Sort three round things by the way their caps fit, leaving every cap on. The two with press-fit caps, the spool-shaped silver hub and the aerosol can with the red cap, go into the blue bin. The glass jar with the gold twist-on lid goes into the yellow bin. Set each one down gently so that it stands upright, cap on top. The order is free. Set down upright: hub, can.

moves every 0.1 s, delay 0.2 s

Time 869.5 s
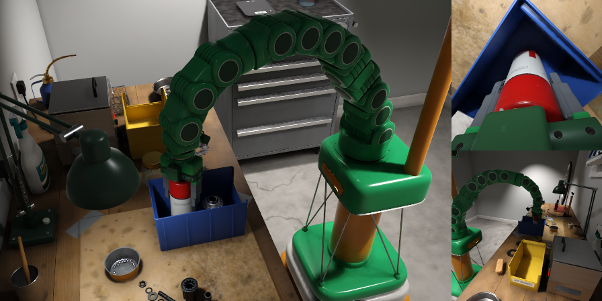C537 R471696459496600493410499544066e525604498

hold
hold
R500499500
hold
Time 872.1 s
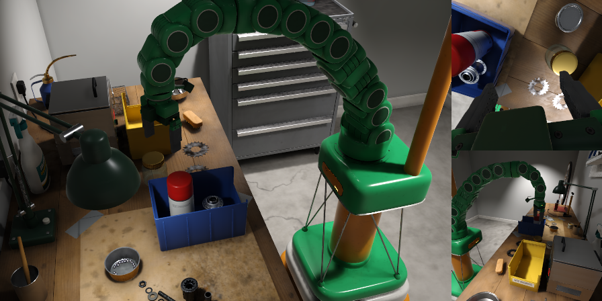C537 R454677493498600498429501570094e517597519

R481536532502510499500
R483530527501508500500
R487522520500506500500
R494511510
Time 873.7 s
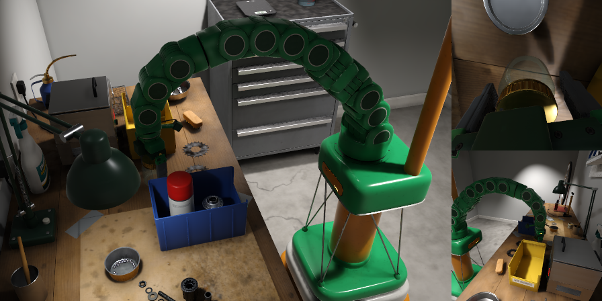C537 R444715509500600500442500581094e502617526

hold
hold
hold
hold
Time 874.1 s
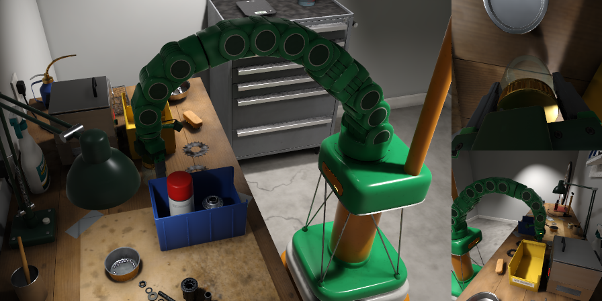C537 R445715509500600500442500581075e502617526

hold
R500487500
R500473500500501500500
R499460502500502500500
R498452505500503500500
R496449512500505500500
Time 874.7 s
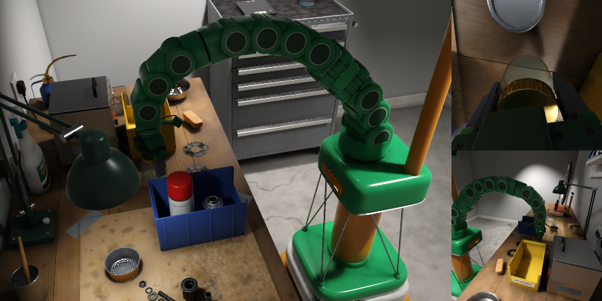C537 R445706510500600500443500582075e504612527

R495452519500506500500
R493455528500507499500
R491459534500508500500
R491469541501509500500
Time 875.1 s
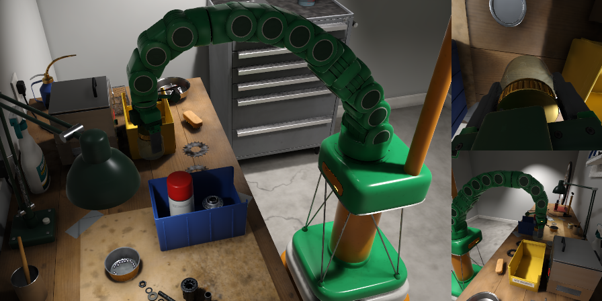C537 R443684517500600500450500587075e507603533

R490476545501510500500
R490487549500510500500
R489497552500509500500
R491508552500509500500
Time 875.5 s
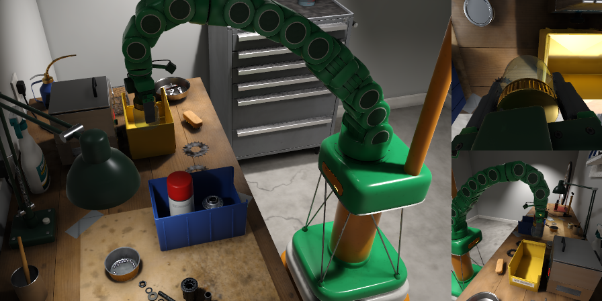C537 R439674533500600500461500592075e505601544

R493514548501508500500
R494514541501507500500
R495511532500505500500
R498506519500503500500
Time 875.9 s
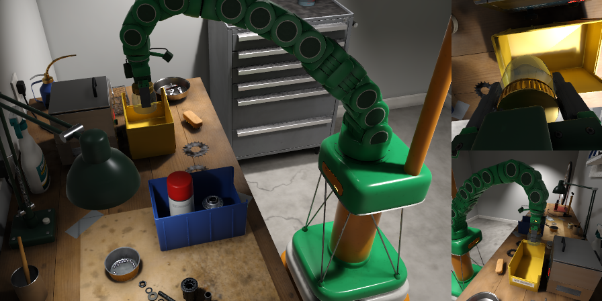C537 R435679556500600500474500597075e501605556

hold
R500499499
hold
R500501500
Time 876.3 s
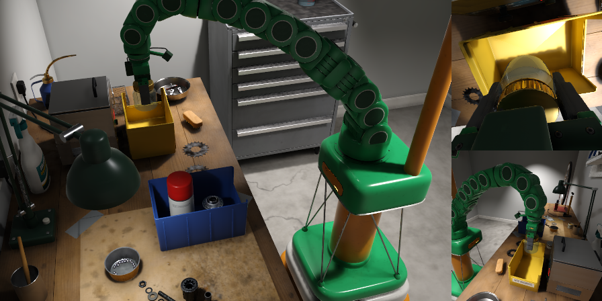C537 R434681561500600500477500597075e501606559

R500511499
R499525498
R499538499
R500546500
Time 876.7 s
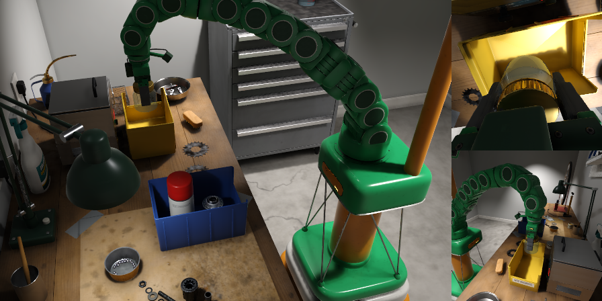C537 R434684561500600500476500597075e500608559

R500547500
R500542500
R501533500
R501524500
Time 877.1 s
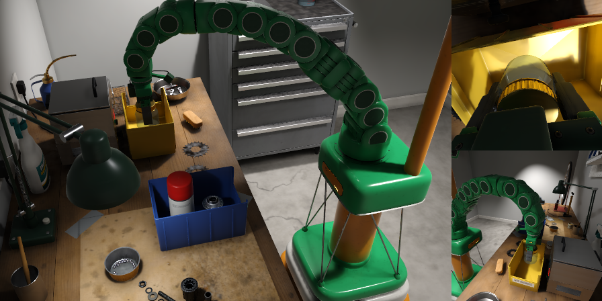C537 R433704561500600500477500597075e497616560

R500513500
R500508500
R500504500
R500503500
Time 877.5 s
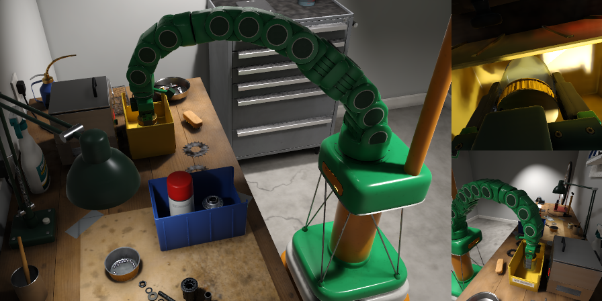C537 R434713561500600500477500597075e496620560

hold
hold
R500501500500500500519
hold
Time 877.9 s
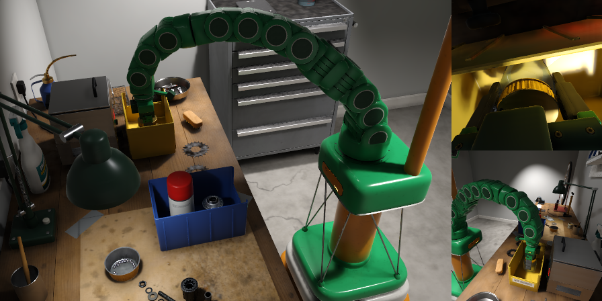C537 R434714561500600500477500597075e495620560

hold
hold
R500498500
R500490500
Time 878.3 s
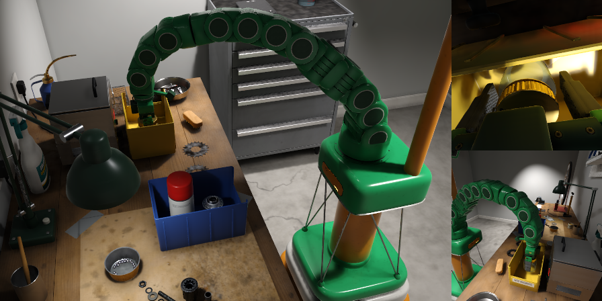C537 R434715561500600500477500597094e495620560

R500479500
R501467500
R500459500
R499454500
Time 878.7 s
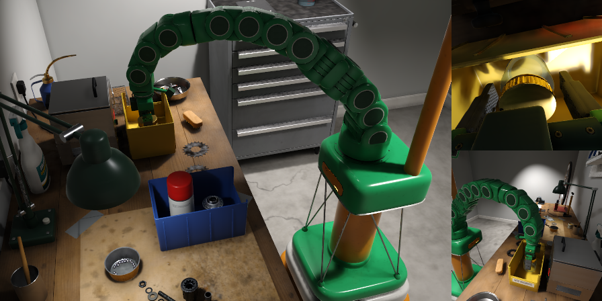C537 R434709561500600500477500597094e497616560

R501453500
R504454499
R508457499
R513467499
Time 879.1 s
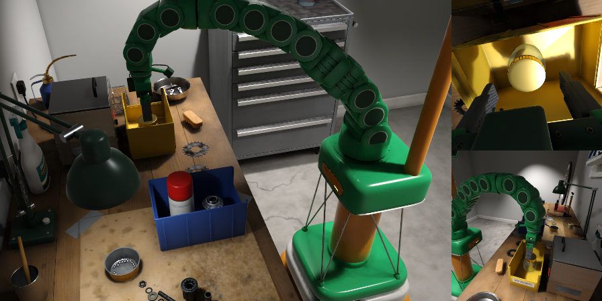C537 R434689561500600500477500597094e501607559

R517476500
R512488500
hold
hold
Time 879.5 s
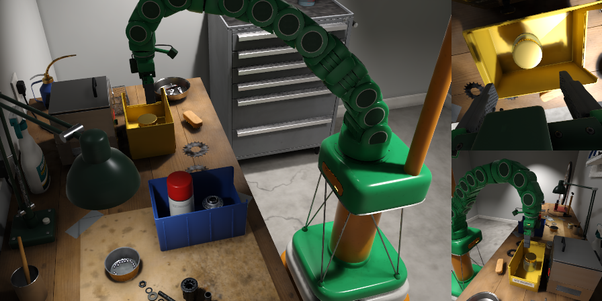C537 R440676560499600500476500597094e507600559

hold
hold
hold
hold
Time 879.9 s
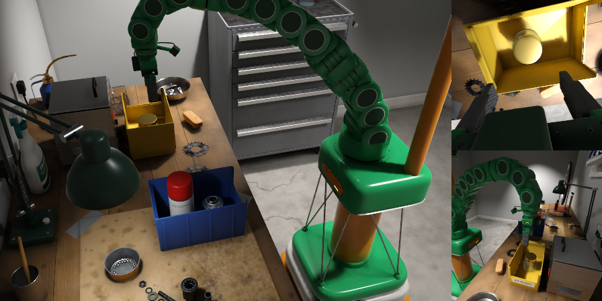C537 R440676560500600500476500597094e507600559

hold
hold
hold
hold
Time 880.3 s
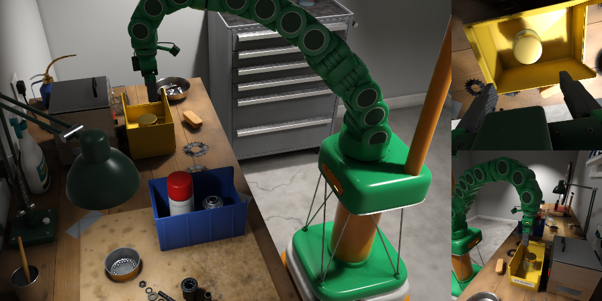C537 R440676560500600500476500597094e507600559

done
